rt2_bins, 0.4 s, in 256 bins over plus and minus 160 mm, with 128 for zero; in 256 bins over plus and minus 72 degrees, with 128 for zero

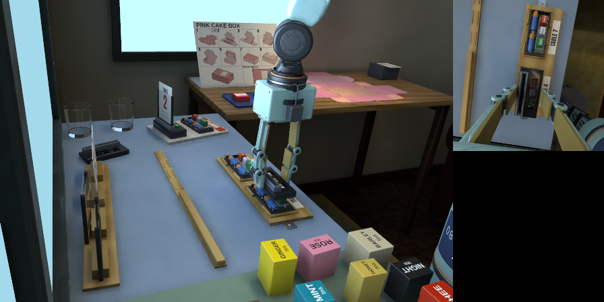R 581 -126 944, 1 -1 -100, -94 -34 0, 62. Base. Camera 771 754 1402, -7 -91 -41, -100 5 7

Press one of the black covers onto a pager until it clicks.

0 128 129 128 129 128 126 172 128 128 128
